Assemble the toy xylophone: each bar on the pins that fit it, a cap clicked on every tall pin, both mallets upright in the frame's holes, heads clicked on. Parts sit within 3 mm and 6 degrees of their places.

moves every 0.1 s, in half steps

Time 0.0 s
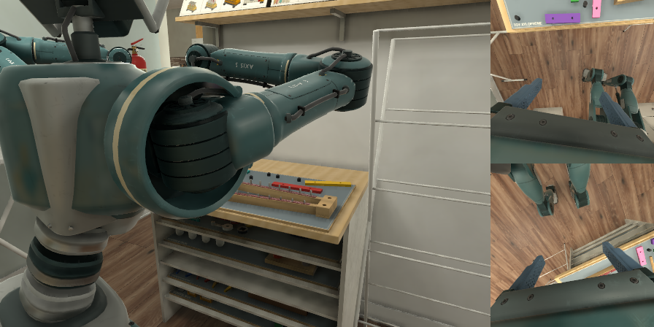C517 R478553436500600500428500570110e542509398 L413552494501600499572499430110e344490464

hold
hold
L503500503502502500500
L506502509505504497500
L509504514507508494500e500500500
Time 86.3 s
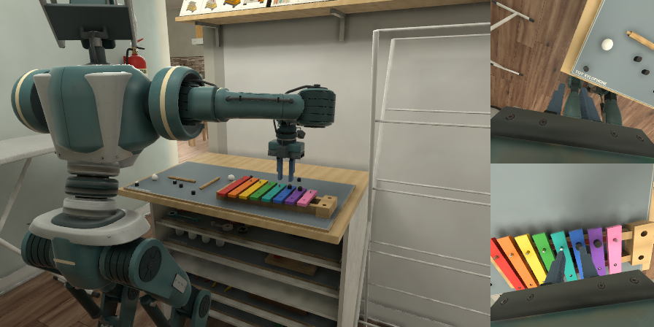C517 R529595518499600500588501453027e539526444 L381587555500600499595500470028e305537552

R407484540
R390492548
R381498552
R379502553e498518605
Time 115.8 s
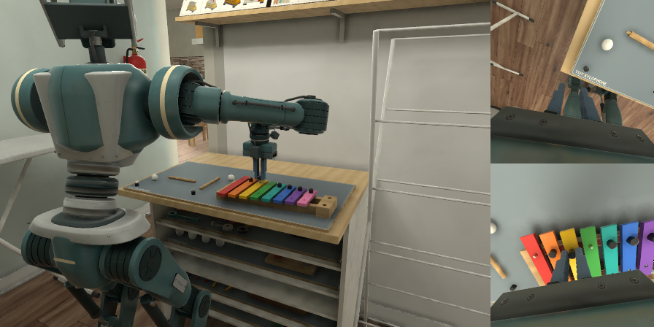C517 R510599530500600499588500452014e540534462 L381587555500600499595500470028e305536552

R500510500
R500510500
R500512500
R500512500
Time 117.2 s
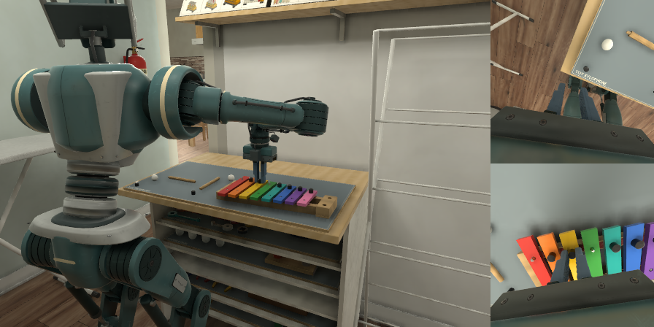C517 R510602531500600499588500452014e540535463 L381587555500600499595500470028e305536552

hold
hold
hold
hold
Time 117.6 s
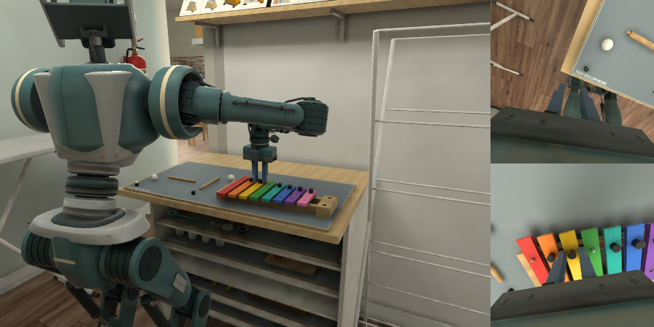C517 R510602531500600499588500452024e540535463 L381587555500600499595500470028e305536552

R500492500 L504506501500498500500
R500480500500500500504 L509514502500494500500
R492470500 L519530504500486500500
R482464502 L530546507500478500500
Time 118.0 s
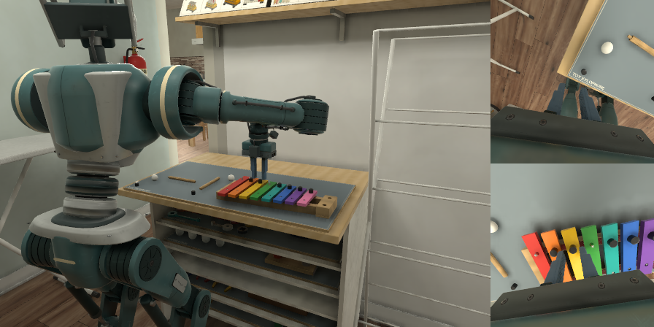C517 R509597530500600500588500452028e540534463 L384592555500600499597500477028e307538553

R458470504 L535554508500476500500
R429482504 L535556508500474500500
R407494505 L526544506500480500500
R390502505 L517530502502488500500
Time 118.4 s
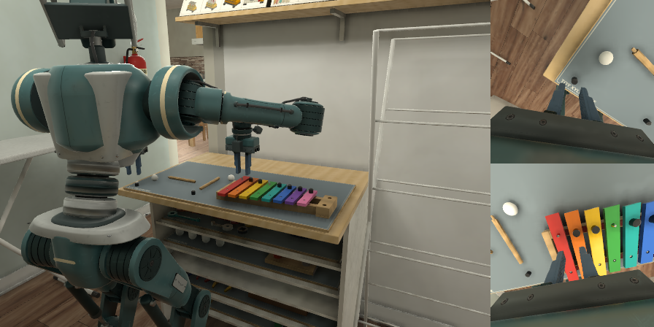C517 R492594531500600500588500452028e539536470 L390603557499600499600501494028e314545556

R380508505 L509516502502494500500
R380514505e468530592
R382520505 L500500500
R388522505
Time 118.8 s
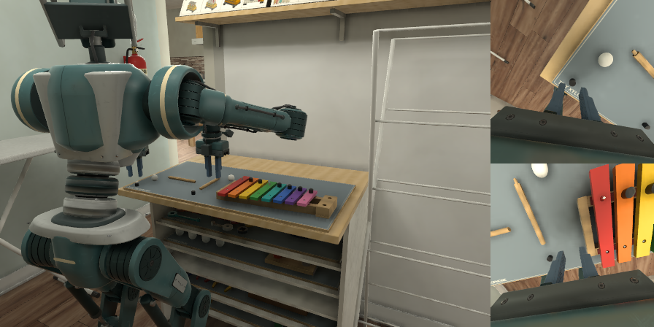C517 R466597532500600500588499452028e531543490 L391604557499600500600501495028e316546556

R399524505
R419526505
R447524502
R469520501500500502500 L500500500
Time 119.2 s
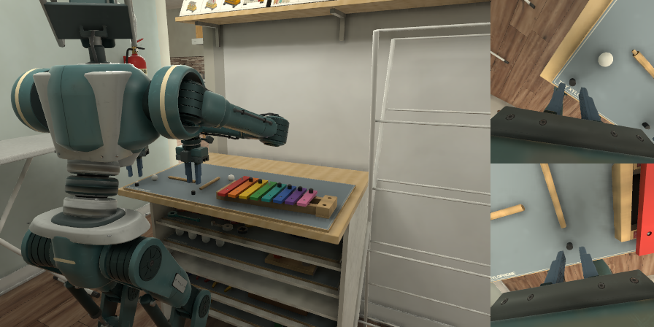C517 R450602533500600500588499452028e520551504 L391604557499600500600501495028e316546556

R488512501
hold
hold
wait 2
R500508500
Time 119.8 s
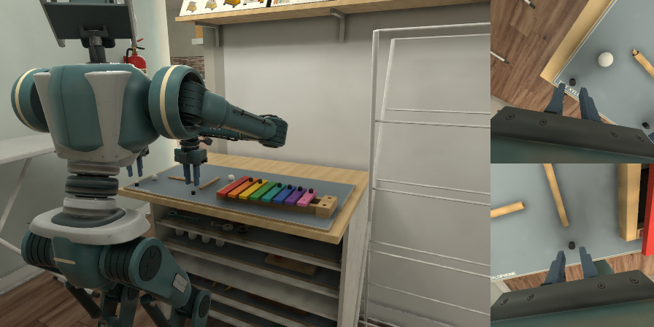C517 R450603533500600500588500452028e519552504 L391604557499600500600501495028e315546556

R500518502
R500528502
R500534502
R500532500
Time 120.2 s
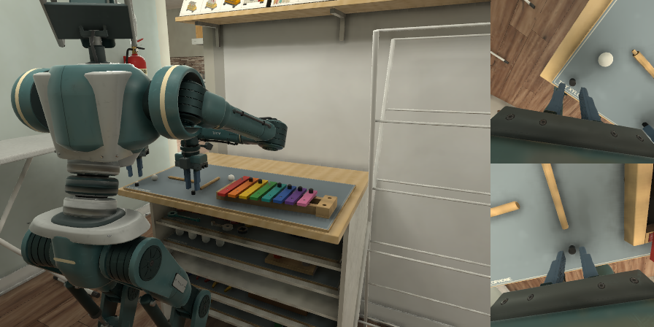C517 R450609533500600500588500452028e519554503 L391604557499600500600501495028e315546556

R500522500500502500479
R500512500
R500502500500500500500
hold
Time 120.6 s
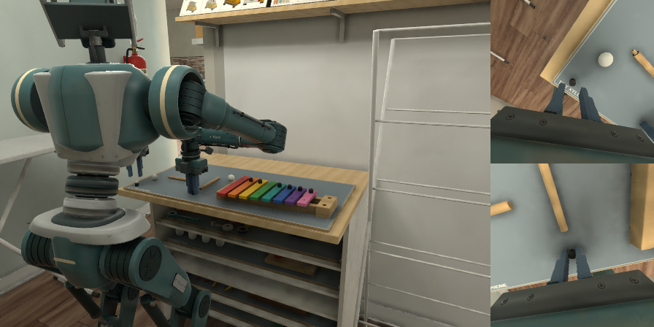C517 R450612533500600499587500451014e518556503 L391604557499600500600501495028e315546556

hold
R500500500
R500498500
R500490500
R504478499
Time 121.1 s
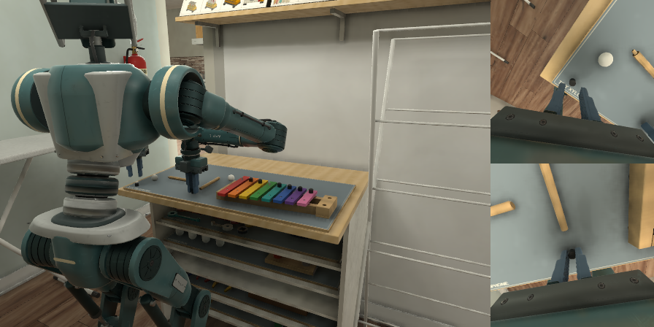C517 R450610533500600500587500451014e518555503 L391604557499600500600501495028e315546556

R524464497
R548456493
R578456490e554452448
R599460485
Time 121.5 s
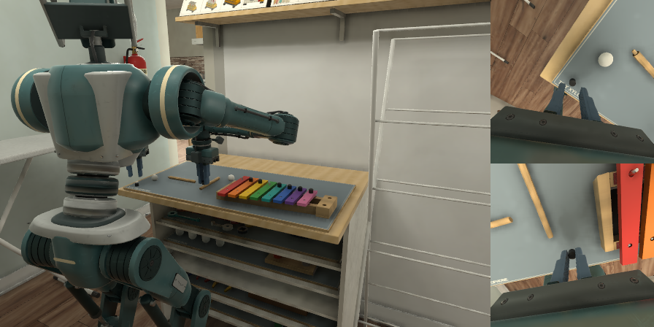C517 R463601532500600500587500451014e526548496 L391604557499600500600501495028e315546556

R611466482
R617474483
R619480483
R619484483
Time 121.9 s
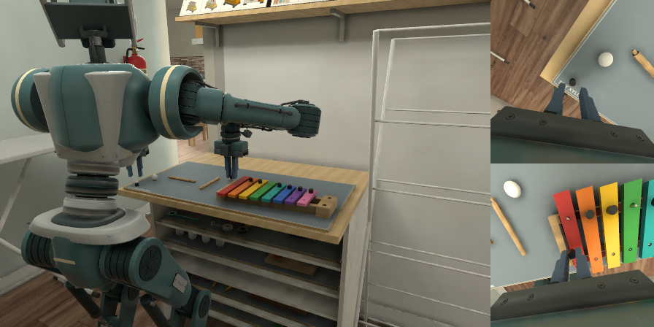C517 R489596528499600500587500451014e538538474 L391604557499600500600501495028e315546556

R617488483
R613494484
R599500485
R579504488
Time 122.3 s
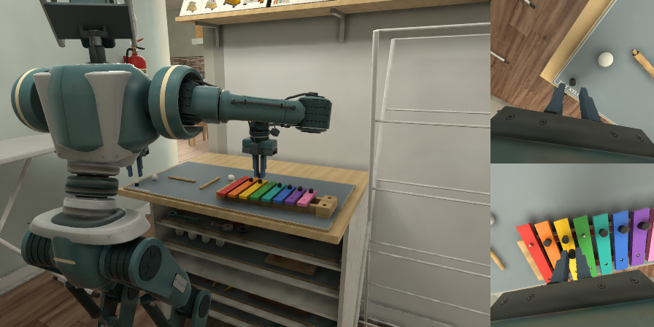C517 R512595525499600499587500451014e540532457 L391604557499600500600501495028e315546556

R552508494
R528512496
R512510497
hold
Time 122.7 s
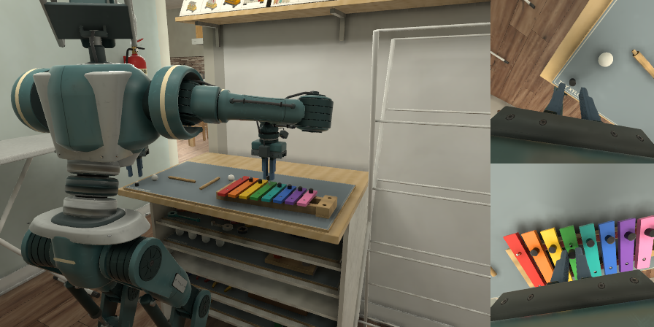C517 R517597524500600499587500451014e540531453 L391604557499600500600501495028e315546556

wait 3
R500502502
R503504505
R504508507
R503508505
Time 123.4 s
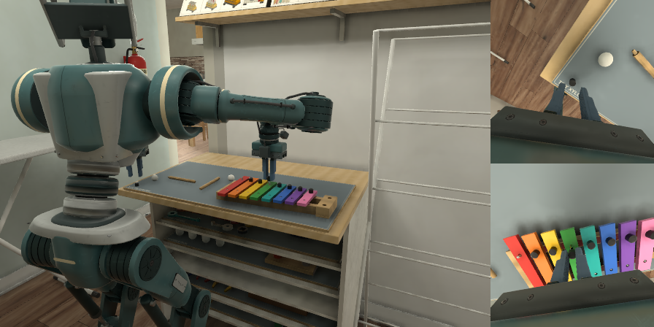C517 R518597525500600499587500452014e540531454 L391604557499600500600501495028e315546556

R503508505
R503510503
R500512502
R500510500
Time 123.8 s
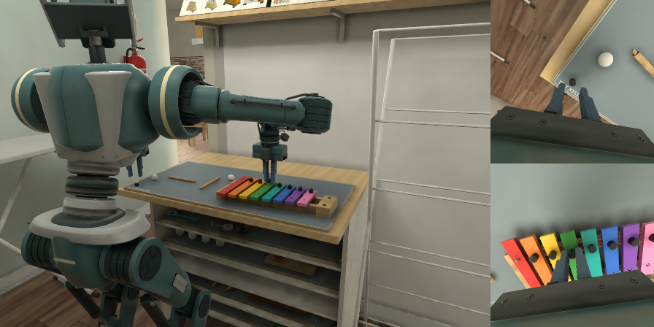C517 R518600526500600499587500452014e540532455 L391604557499600500600501495028e315546556

R500510500
R500512500
R500512500
R500512500
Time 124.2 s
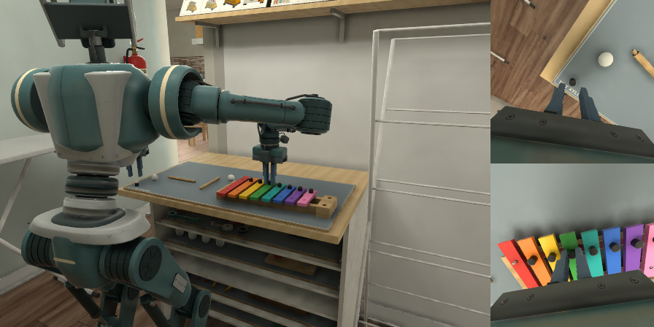C517 R518601526500600499587500451014e540533455 L391604557499600500600501495028e315546556

R500516500
R500502500
hold
hold
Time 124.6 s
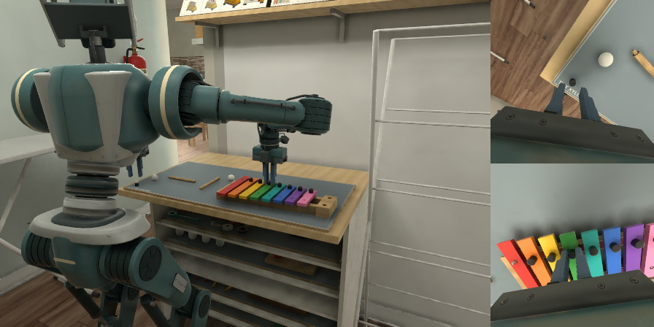C517 R518602526500600499587500451014e540533455 L391604557499600500600501495028e315546556

hold
hold
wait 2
L500508500
L500520500
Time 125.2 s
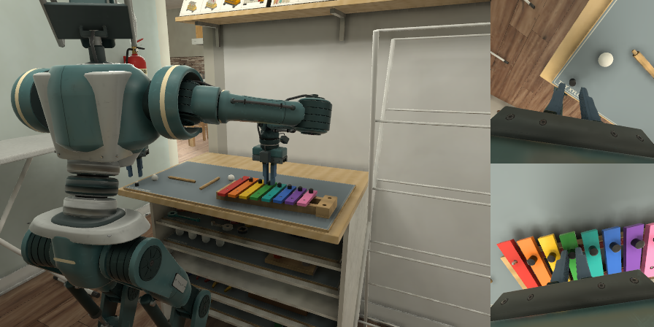C517 R518602526500600499587500451014e540533455 L391605557499600500600501495028e315547556

L502532500
L502538501
L500532502
R500500502500500500510 L500522500500500500479
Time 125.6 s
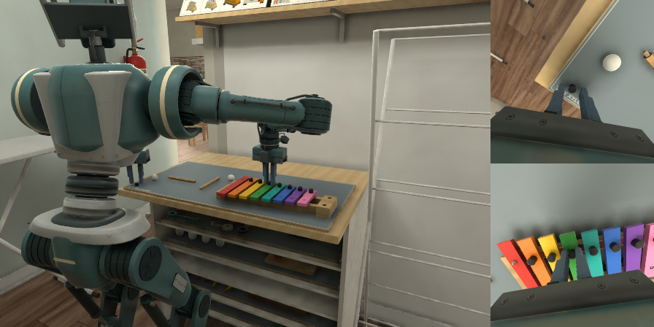C517 R518602526500600499587500451014e540533455 L391612557499600500600501495028e316549555

R500500500500500500509
L500504500
R500500500
L500500500
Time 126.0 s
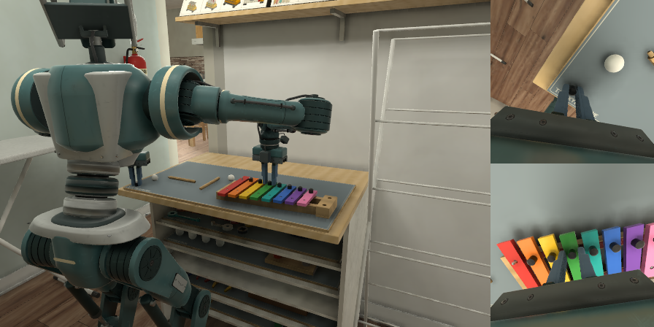C517 R518602526500600499587500451023e540533455 L391613557499600500600501495014e316550555

hold
R500498500 L500498500
R500488500 L500490500
R501474498 L500476500
R505462486 L500454500
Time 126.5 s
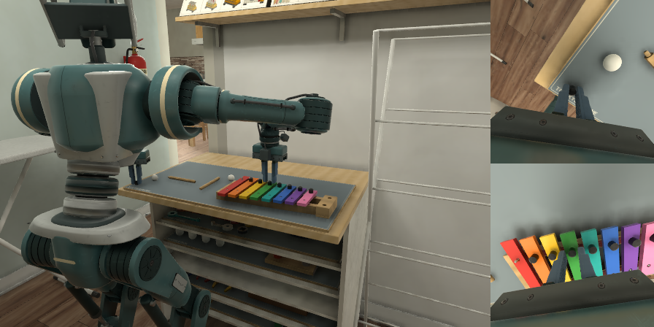C517 R518599526500600499587500451023e540532455 L391611557499600500600501495014e316549556

R511456469 L500436500
R522458435 L500428498
R534462408 L500432498500502500500
R540468390 L500448498
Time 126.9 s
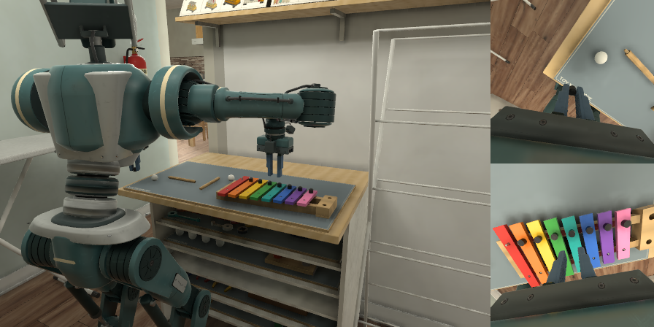C517 R523590513500600500587500451023e538524440 L391596557500600500600500495014e316543557

R542474379 L500468500
R541482377e437442379 L500486500
R542486381500500500500
R539494394
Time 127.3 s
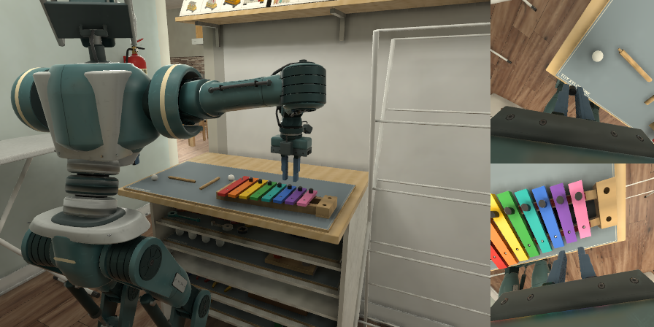C517 R533585486500600500588500452023e525511414 L391592557500600500600500494014e316541558

R531502413
R523508439
R513510466
R505508486
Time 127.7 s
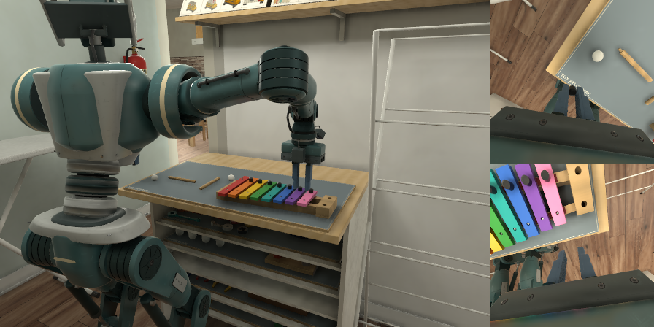C517 R538586472500600500588500452023e517506405 L391592557500600500600500494014e316541558

R501504496500502500500
hold
R500500500500500500500
hold
hold
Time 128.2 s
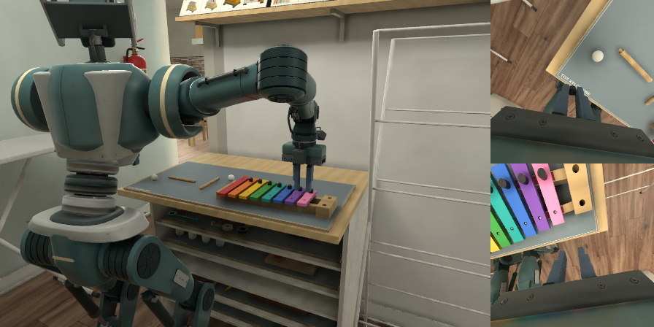C517 R538587472500600500587500451023e516506405 L391592557500600500600500494014e316541558

B500497497
B500493491
B500488484
B500484478
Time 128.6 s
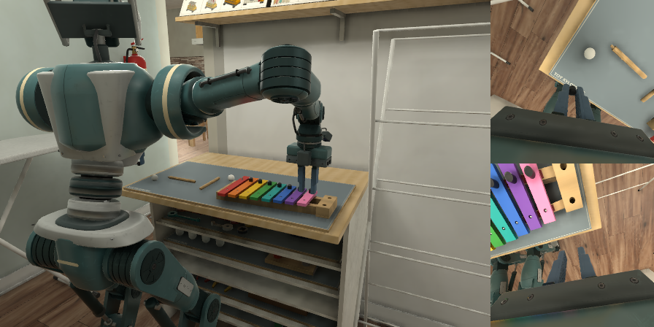C517 R542587466500600500586500448023e517506401 L398592556500600500600500491014e321541559

B500479473
B499475468
B499471464
B499469460
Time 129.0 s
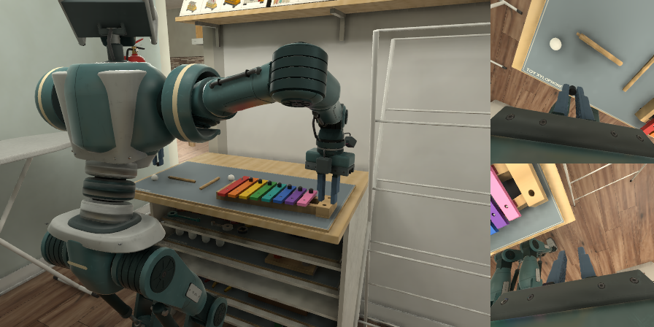C517 R552587448500600500580500440023e521506387 L419592552500600500598500481014e341541563

B499467457
B499465455
B499464453
B499464453
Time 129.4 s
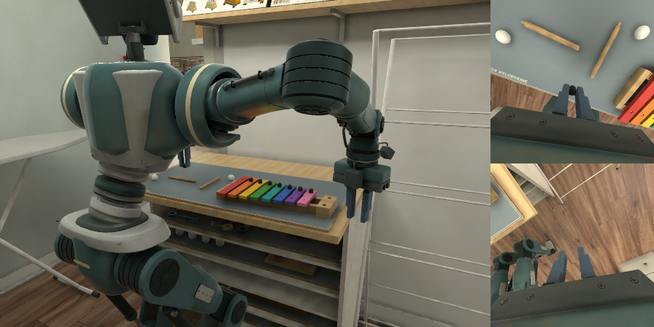C517 R563587422500600500571500429023e523506366 L445592544499600500594501467014e369541566

B498464452
B498465454
B499466457
B500468460
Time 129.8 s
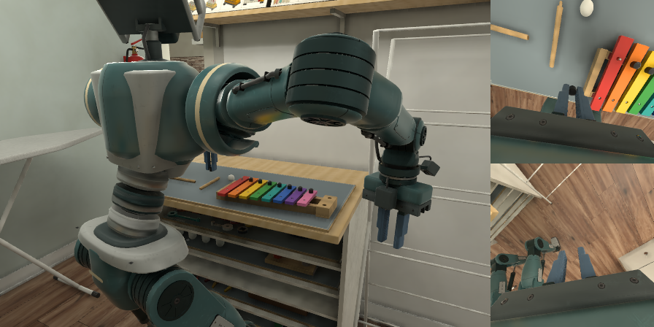C517 R570587395500600500560500420023e523506345 L470592532499600500589501454014e398541564

B500472463
B499476468
B499479473
B500483478
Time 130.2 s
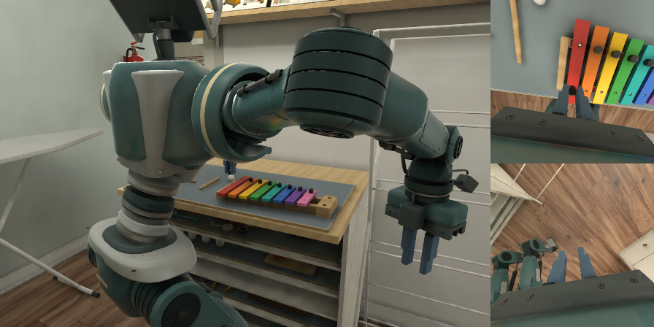C517 R573587376500600500552500415023e521506329 L486592522499600500584501446014e419541561

B500488484
B500493490
hold
hold
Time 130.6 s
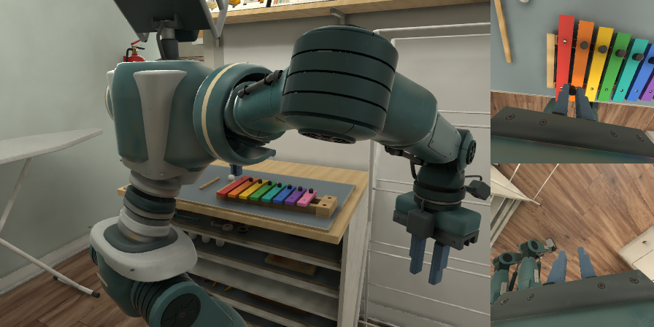C517 R573587371500600500550500414023e520506325 L490592519500600500583500444014e426541559

L500500502
L502502510
L507504523
L516508543
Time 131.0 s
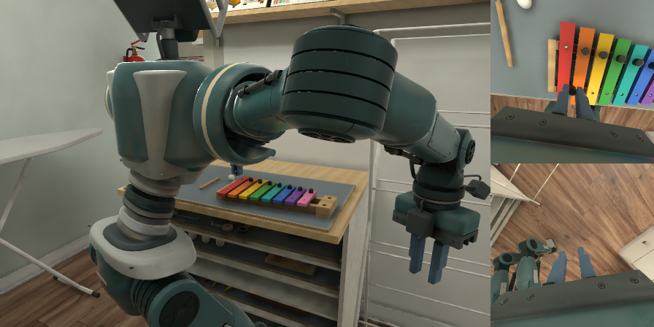C517 R573587371500600500550500414023e520506325 L491592523499600500583500444014e425541559

L523512564
L525516572
L522516569
L516516550
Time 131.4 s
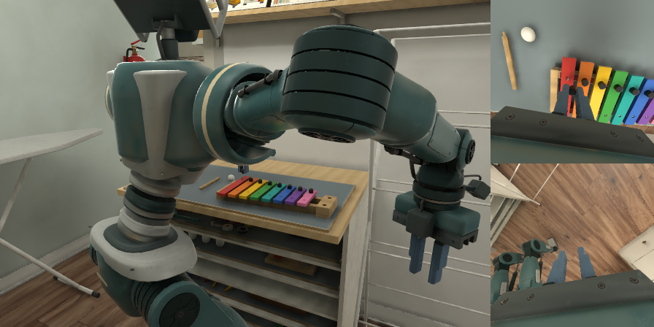C517 R573587371500600500550500414023e520506325 L496596538499600500583500444014e423541559

L509514529
L505508511
hold
hold
hold
